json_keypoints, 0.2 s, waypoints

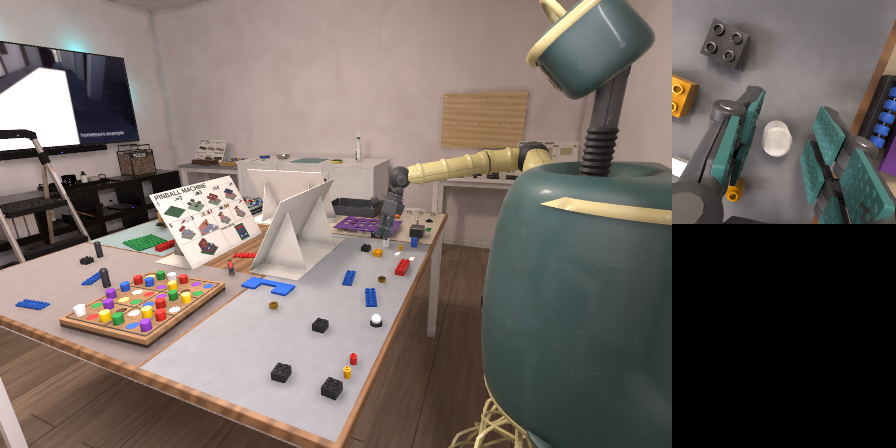R 643 -488 60, 25 5 -97, 20 -98 0, 42. Base. Camera 129 733 520, 49 -82 -30, -86 -51 -3
{"arm": {"points": [613.7, -494.5, 176.2, 637.1, -457.9, 60.2, 649.2, -518.3, 59.9]}, "base": [0.0, 0.0, 0.000]}

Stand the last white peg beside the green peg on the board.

{"arm": {"points": [614.6, -494.2, 163.4, 638.4, -457.5, 47.5, 650.4, -518.0, 47.2]}}
